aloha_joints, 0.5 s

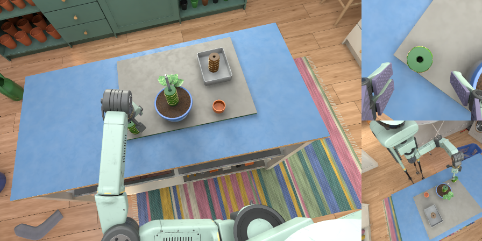R joints -76 104 73 98 84 95 131, 722 233 145, 22 10 -97, 42 -91 0, 84. Torso joints 612. Base. Camera 323 104 899, 39 -6 -92, -38 -92 -10
[-1.332, 1.811, 1.276, 1.711, 1.471, 1.658, 2.290, 0.70, 0.612, 0.000, 0.000, 0.000]

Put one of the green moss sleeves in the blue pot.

[-1.321, 1.805, 1.293, 1.691, 1.491, 1.647, 2.295, 0.70, 0.612, 0.000, 0.000, 0.000]
